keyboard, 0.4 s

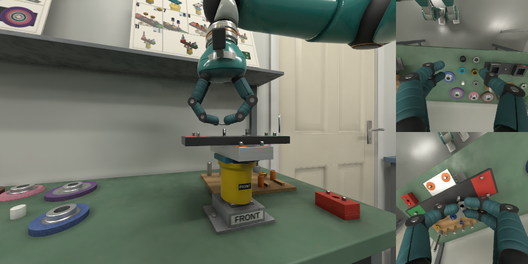R 44 -13 251, -1 100 0, -99 -1 17, 8, tips 0 -14 130, 12 11 131, -12 11 130. L -268 -75 55, 1 100 1, -96 1 -27, 64, tips 0 41 145, 12 -40 147, -12 -40 147. Base. Head -18 0. Camera 158, 0 0 100, 100 0 0

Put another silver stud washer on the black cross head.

R> d2 f1 s3 x8
